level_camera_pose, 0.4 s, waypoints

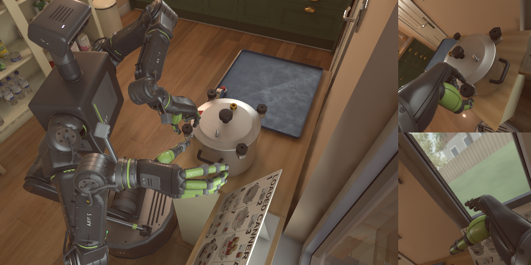R -13 487 345, 76 25 61, 65 -20 -73, 96, tips 15 -12 123, 21 106 124, 4 106 125, -13 107 122, -28 104 102. L -70 699 610, 0 100 0, -89 0 -46, 26, tips 15 -18 124, 15 -75 125, 6 -43 74, -10 -40 66, -22 -39 59. Base. Camera 898, -3 77 64, 100 4 0
R497622336576525561565480427096t500500500i500500500m500500500r500500500l500500500 L482675402500600500411500454026t500500500i500500500m500500500r500500500l500500500 B500500500

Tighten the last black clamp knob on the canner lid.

L482675403500600500411500454010t500489500i500512500r500500499l500500499
